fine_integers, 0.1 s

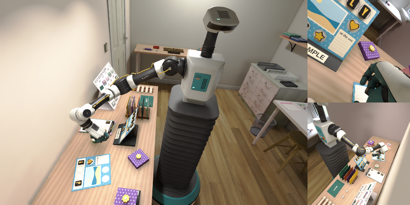R 304 -537 97, 2 -6 -100, -8 99 -6, 20, tips 16 22 107, 17 71 108, 6 43 74, -10 40 66, -21 39 60. Base. Camera 889 -136 888, -80 -12 -59, -21 97 9
30378,-53684,9662,-1293,31213,-975,2000,1640,2235,10676,1660,7149,10815,642,4321,7424,-973,4047,6578,-2111,3892,5973,0,0,0

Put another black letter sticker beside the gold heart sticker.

30352,-53672,9692,-1292,31215,-976,1993,1593,2206,10637,1634,7134,10823,643,4322,7434,-979,4042,6493,-2087,3884,5978,-3191,-1523,555
